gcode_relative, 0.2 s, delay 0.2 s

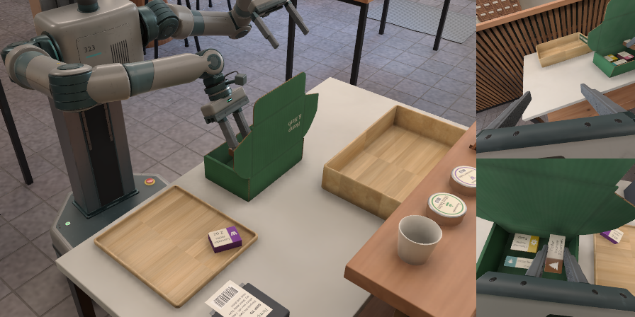R 698 76 102, 51 7 -86, 13 -99 0, 39. L 422 531 208, 82 0 -57, -5 -100 -7, 128. Base. Camera 1516 -673 927, -60 53 -61, 66 75 -1

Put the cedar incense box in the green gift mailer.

T1 G91 G1 X0.5 Y0.1 Z-10.9 A0.0 B0.0 C0.0 S32.9
